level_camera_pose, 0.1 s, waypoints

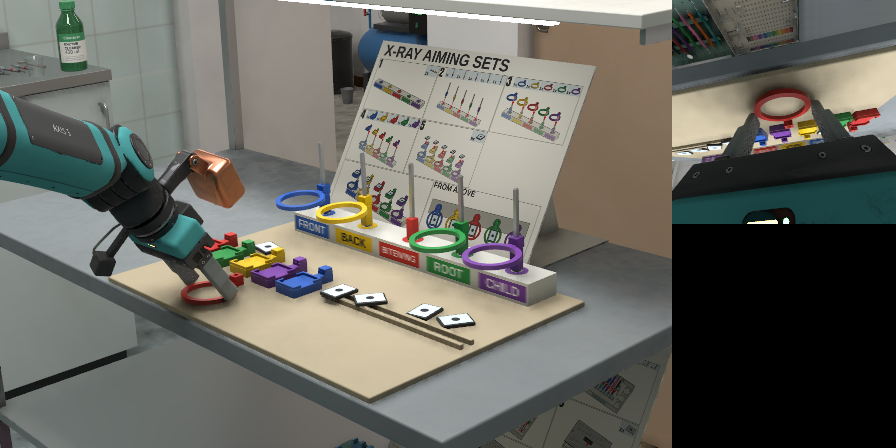R -191 517 1378, 41 82 40, -69 0 72, 73. Camera 545, -1 31 95, 100 4 0
R452629595541582540431500572073

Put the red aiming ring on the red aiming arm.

R457622597541582540431500572063
